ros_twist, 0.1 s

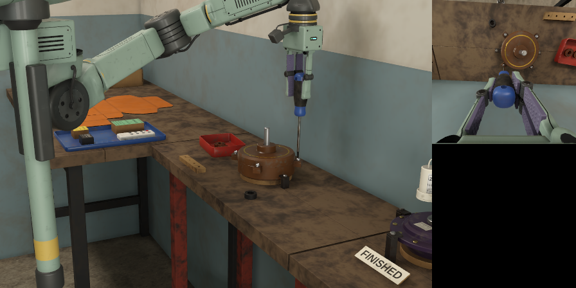R 691 -299 1024, 1 0 -100, 32 95 0, 31. Base. Camera -400 -1068 1282, 69 66 -28, 69 -72 0

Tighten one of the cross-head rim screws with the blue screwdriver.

twist: {linear: {x: -0.003, y: -0.003, z: 0.000}, angular: {x: -0.04, y: -0.04, z: 2.20}}
gripper: {position: 0.022}
cmd_vel: {linear: {x: 0.000, y: 0.000}, angular: {z: 0.00}}
